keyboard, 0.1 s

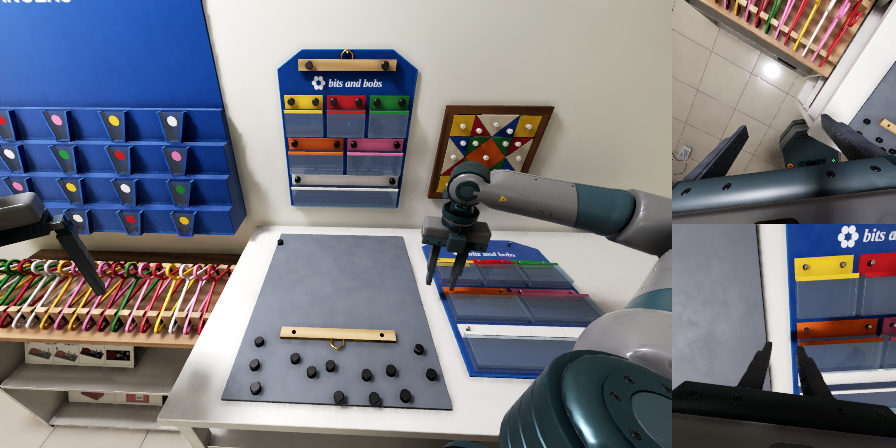R 256 475 476, 1 100 1, 97 0 -24, 42. L -447 326 274, 0 100 0, 82 0 57, 128. Base. Head -35 33. Camera 1345, 0 55 84, 100 0 0

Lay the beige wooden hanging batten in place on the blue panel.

R> a21 s8 q8
